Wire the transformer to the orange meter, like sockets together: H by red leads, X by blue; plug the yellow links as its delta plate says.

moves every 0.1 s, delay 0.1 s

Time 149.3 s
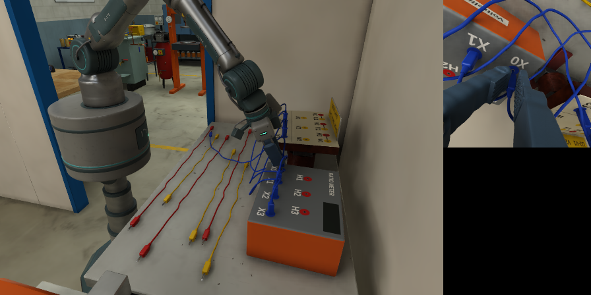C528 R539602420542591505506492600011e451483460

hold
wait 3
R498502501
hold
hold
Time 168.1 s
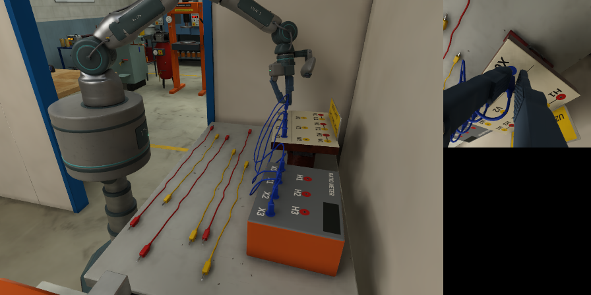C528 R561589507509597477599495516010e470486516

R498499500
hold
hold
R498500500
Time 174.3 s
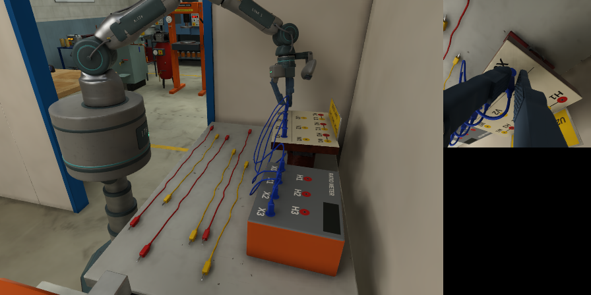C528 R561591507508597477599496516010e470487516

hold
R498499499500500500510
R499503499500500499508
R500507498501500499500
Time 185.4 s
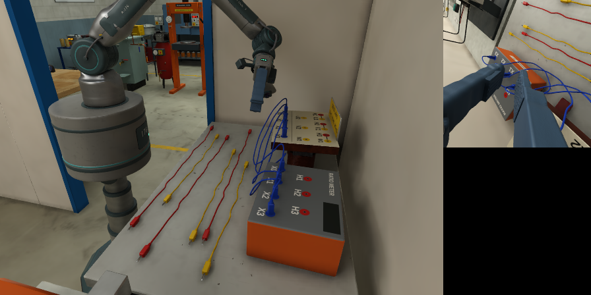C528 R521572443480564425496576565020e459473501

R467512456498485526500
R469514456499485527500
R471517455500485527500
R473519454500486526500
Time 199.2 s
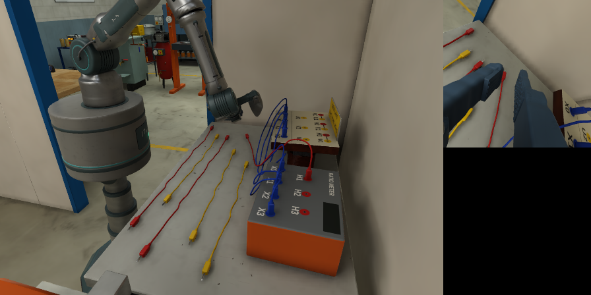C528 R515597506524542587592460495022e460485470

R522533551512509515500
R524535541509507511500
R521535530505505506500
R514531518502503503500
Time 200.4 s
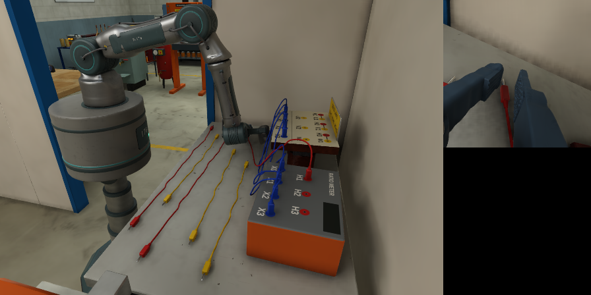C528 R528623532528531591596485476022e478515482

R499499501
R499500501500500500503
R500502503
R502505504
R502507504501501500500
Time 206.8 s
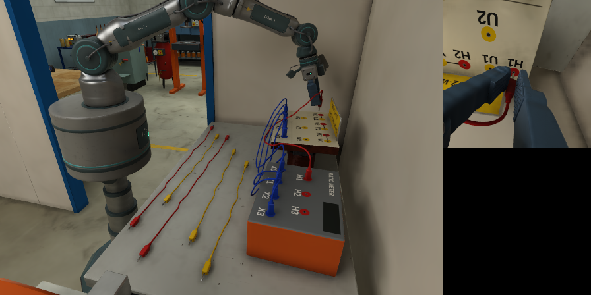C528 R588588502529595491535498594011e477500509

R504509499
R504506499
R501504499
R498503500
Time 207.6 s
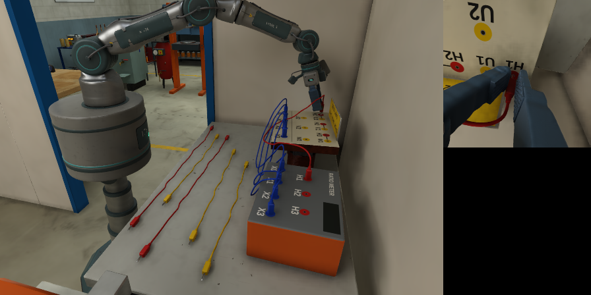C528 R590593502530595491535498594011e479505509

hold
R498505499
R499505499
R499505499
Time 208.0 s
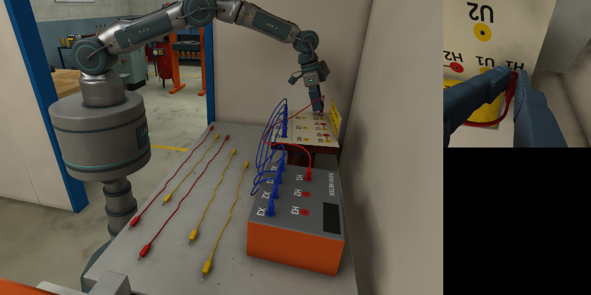C528 R590594502530595491535498594011e479505509

hold
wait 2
R498501500
hold
R498502500
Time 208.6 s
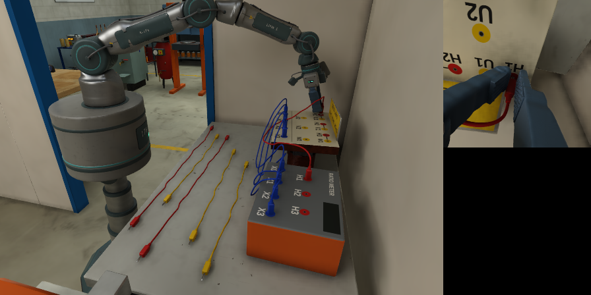C528 R590594502529595491535498594011e480506509

R498501500
R498499499
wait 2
R498499500499500500510
R498499500499500500507
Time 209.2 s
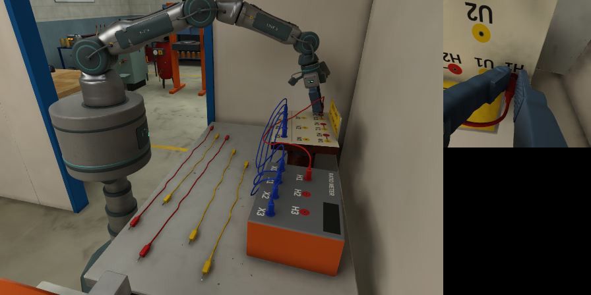C528 R590594502529595491535498594011e480506509

hold
hold
hold
R498498500
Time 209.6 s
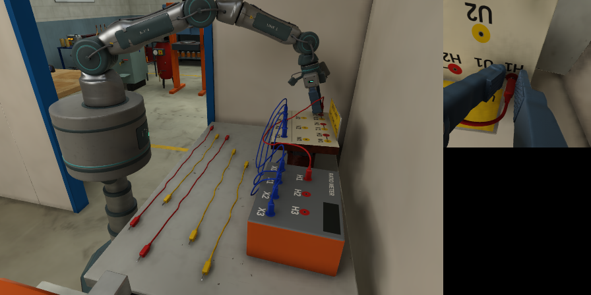C528 R590595502529595490535499594018e480506509

R499496500
R500493500500500498500
R500492499499500497500
R499493499499500497500
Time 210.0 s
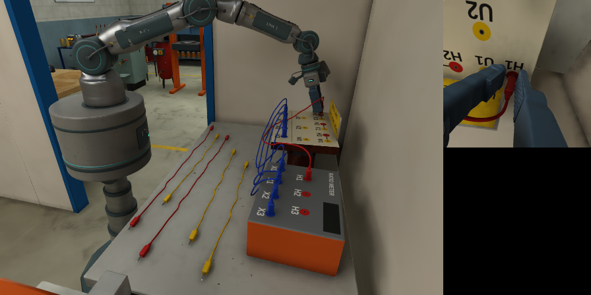C528 R591593502531595490535498594018e479505509

R499496499499500498500
hold
hold
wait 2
R499499499500500499481
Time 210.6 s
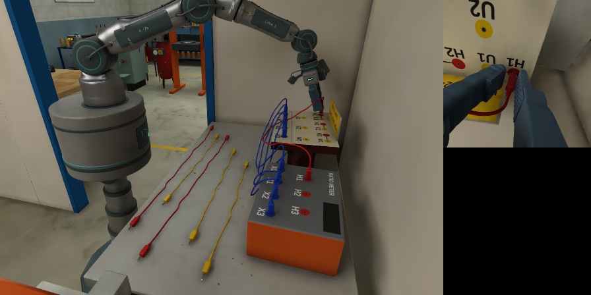C528 R591592502532594489535499594018e479503509

hold
R498498499500500500500
R498498499
hold
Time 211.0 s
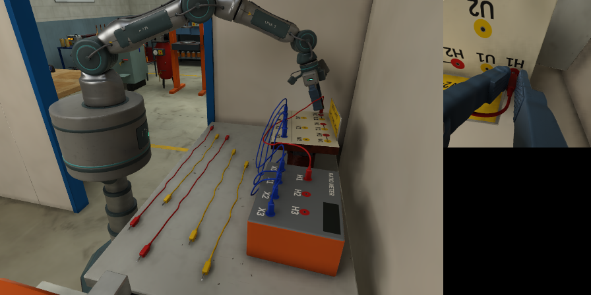C528 R591592502533594490535498594011e478503509

hold
R498503499
R498508499
R498513499
R498516498
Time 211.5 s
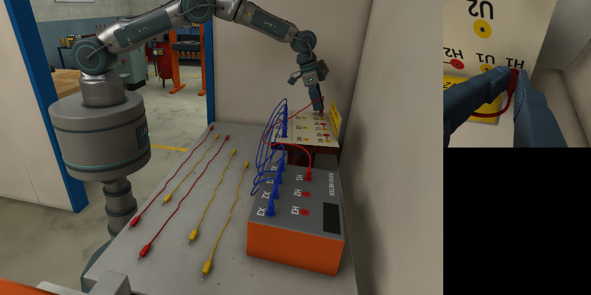C528 R591593502534593489535498594011e479503509

R498517498
R498516498
hold
R497513499
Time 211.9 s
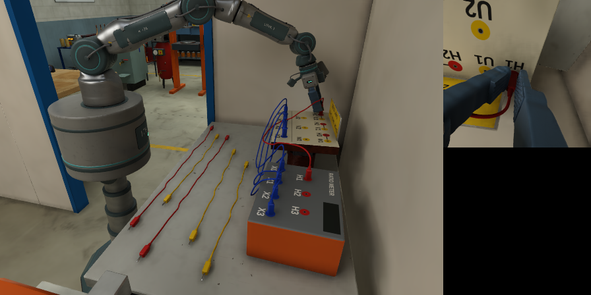C528 R591594502534593489535498594011e479504509

R497507499
R498502499
R497499499
R497497499
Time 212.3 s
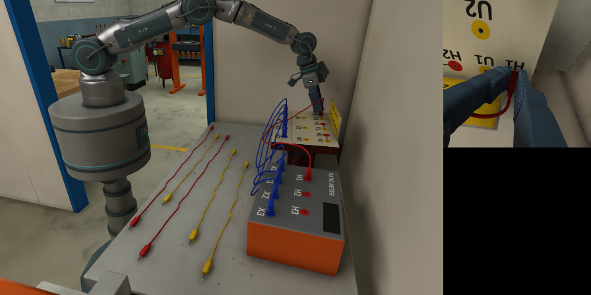C528 R591594502533594489535498594011e479504509

hold
hold
R497497499500500500510
R497497499500500500509
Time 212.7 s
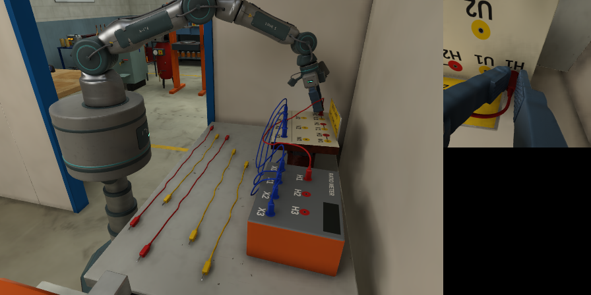C528 R591594502533594490535498594011e479504509

hold
hold
hold
hold
hold
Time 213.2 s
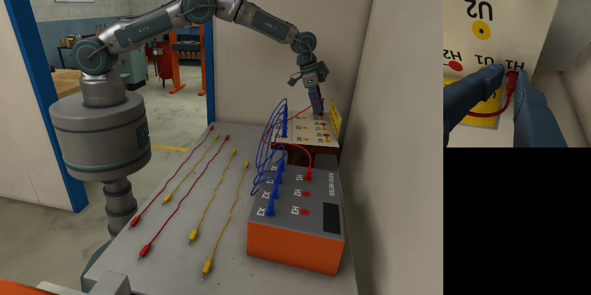C528 R591594502533594490535498594020e479503509

R499498500
R498493500
R495485500
R490474498499500501500
R482466495497499502500
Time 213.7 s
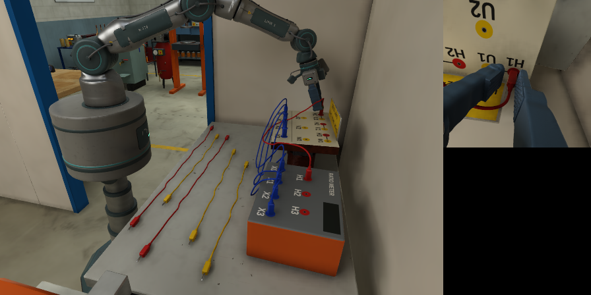C528 R590590502533594490535498594020e478502509

R471461488494498504500
R458462482491497507500
R450469476488497510500
R445477472487496512500
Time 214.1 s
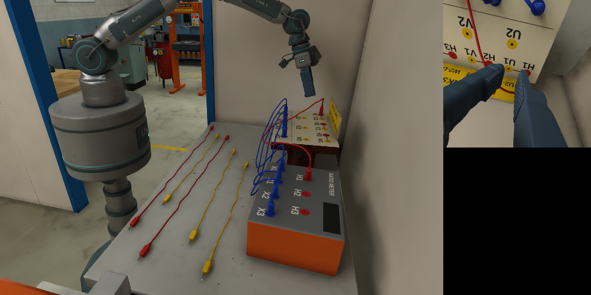C528 R580578498528594483532507594020e470487509

R443485469486495514500
R441490466486494516500
R441495465486493517500
R442498464486493518500
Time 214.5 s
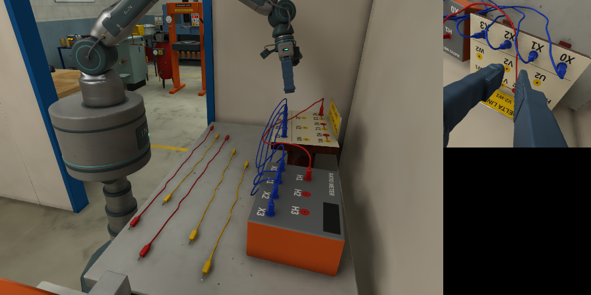C528 R554570484511593465520532592020e460474508

R443501464486493519500
R443503463486492519500
R444505462487491520500
R445507461488491521500
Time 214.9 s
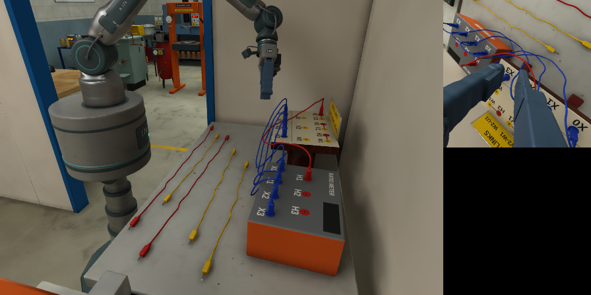C528 R531571469493585448499552586020e454467507

R447508461489491522500
R449510460490491523500
R451511459491490523500
R452513457492490523500
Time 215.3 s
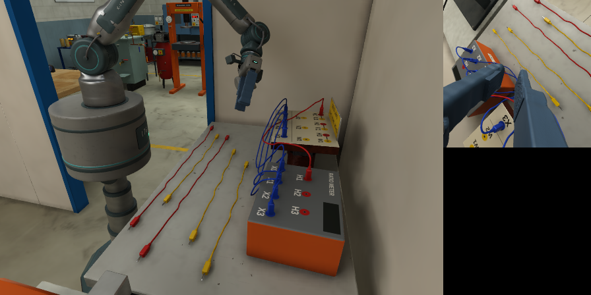C528 R512575455479574437475559577020e453466503

R454513456493489523500
R456514455494489523500
R459515454495489523500
R461516452496489522500
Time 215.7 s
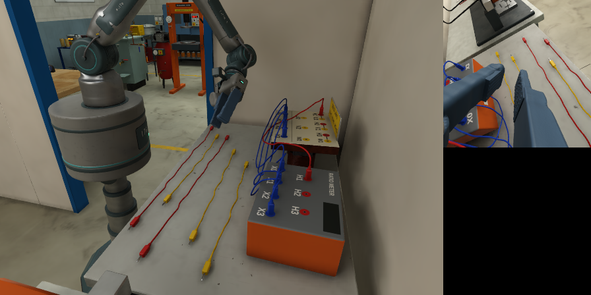C528 R492581435467557425443551564020e455469496

R463517451497488521500
R464516450498488521500
R465516449499488520500
R467515448500489519500
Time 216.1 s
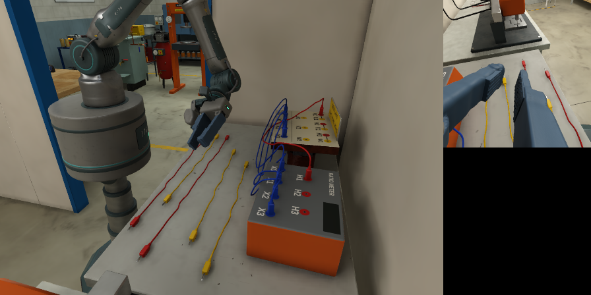C528 R477588414464544418420532551020e457475485

R468515447501489518500
R469516447501489518500
R470519448502489516500
R471523449502489515500
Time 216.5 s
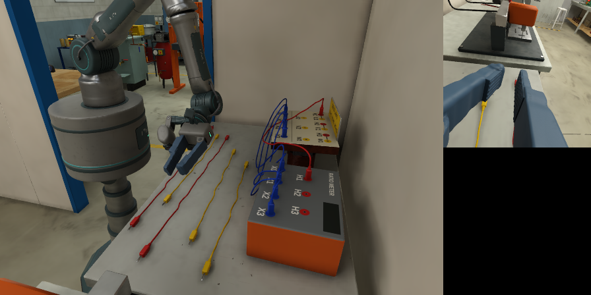C528 R464594392467537413408509539020e456481469

R473529452502489513500
R475537457502490512500
R480541466502492510500
R485542477502494507500
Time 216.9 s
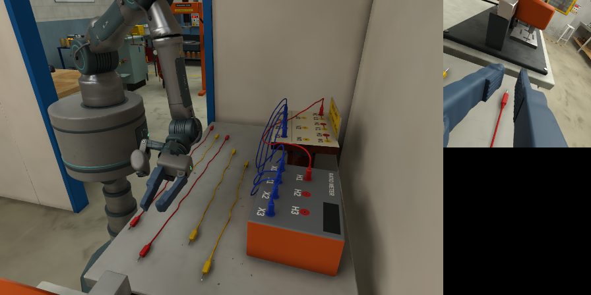C528 R453607373473534410404490526020e451492451

R490537488501496504500
R494529495
R496520499
R497513500
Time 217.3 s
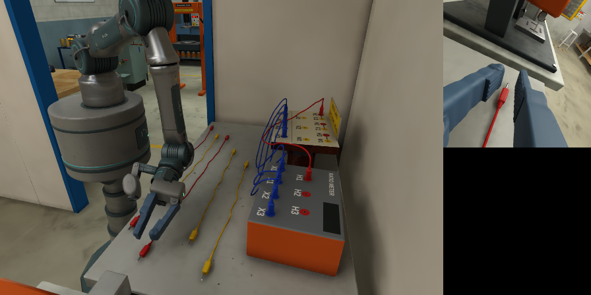C528 R449621368475534409403485521020e451506442

R498506501
R499502501
hold
hold
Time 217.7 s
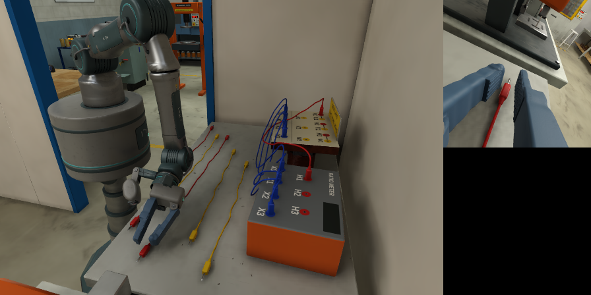C528 R449624367475534409403485521020e452509440

hold
hold
hold
R500498502
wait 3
R499502500
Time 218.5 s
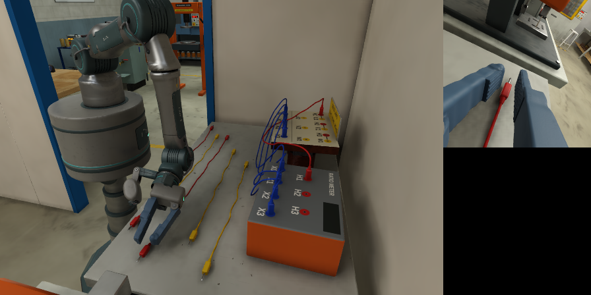C528 R449624368475534409403485521020e452509441

R498506501501501500500
R498508501501502500500
R499507501
R499507501
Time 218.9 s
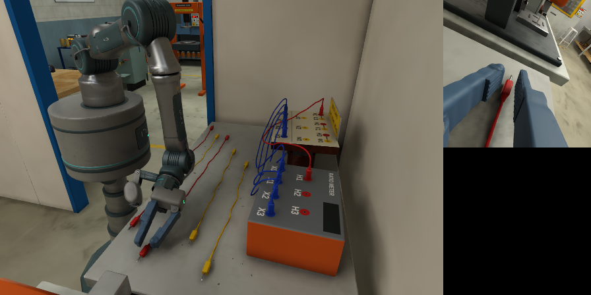C528 R449627368473535410404485523020e452511440

R498506501501501499500
R498505501
R498502501500500500500
hold
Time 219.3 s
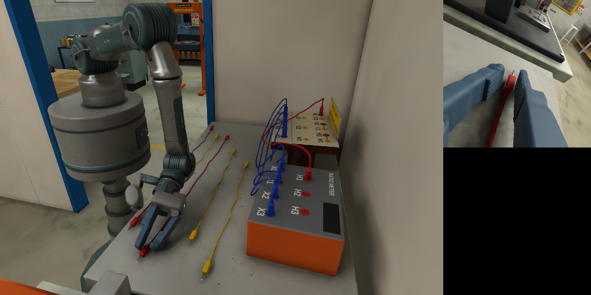C528 R449630368473536411404485523020e453514440

R499499501500500500503
hold
R499499501500500500503
hold
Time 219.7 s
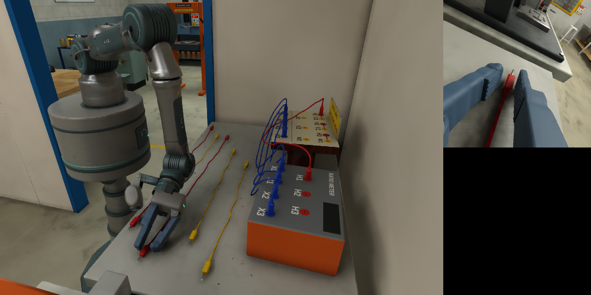C528 R449630368473536411404485523023e453514440

hold
R500500501500500500477
hold
hold
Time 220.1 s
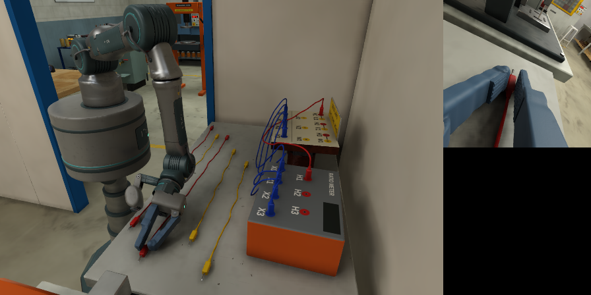C528 R449630368473536411404485523012e453514440

hold
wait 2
R499490501500502500500
R500479501500504499500
R503464501500508498500
